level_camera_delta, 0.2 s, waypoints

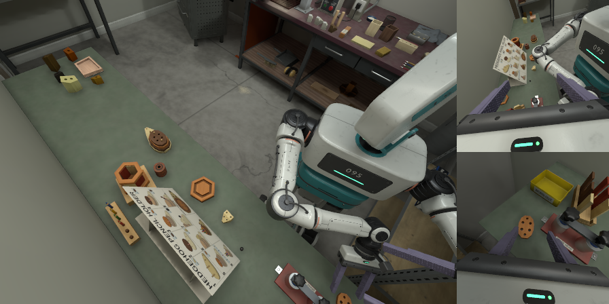R 472 868 0, -14 77 -63, -98 -1 21, 78. L 373 523 33, -63 60 49, 66 10 74, 128. Base. Camera 1789, 6 84 54, 100 -7 0

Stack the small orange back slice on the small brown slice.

R510513462500499499500 L500500500500500500500 B500500500
